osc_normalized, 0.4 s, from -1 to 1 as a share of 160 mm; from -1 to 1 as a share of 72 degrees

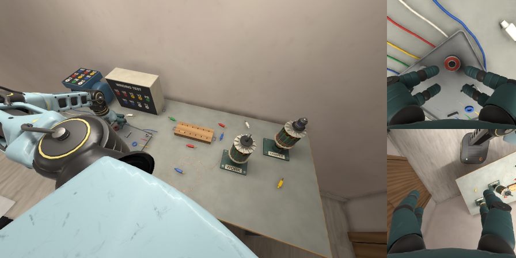R 272 -386 590, 0 0 -100, 0 100 0, 112, tips 19 -66 131, 19 66 131, -19 66 131, -19 -66 131. L 158 661 24, 0 -1 -100, 96 -27 0, 37, tips 19 27 111, 19 -27 111, -19 -27 111, -19 27 111. Base. Head 42 54. Camera 105 50 644, 44 39 -81, 67 -74 0

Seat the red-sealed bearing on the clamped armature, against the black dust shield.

[0.000, 0.000, 0.000, 0.000, 0.000, 0.000, -1.00, 0.000, 0.000, 0.000, 0.000, 0.000, 0.000, 0.000, 0.000, 0.000, 0.000, 0.000, 0.000, 0.001, -0.006, -0.004, 0.000, 0.000, 0.000, 0.34, 0.000, 0.000, 0.000, 0.000, 0.000, 0.000, 0.000, 0.000, 0.000, 0.000, 0.000, 0.000, 0.000, 0.000, 0.000, 0.000, 0.000]
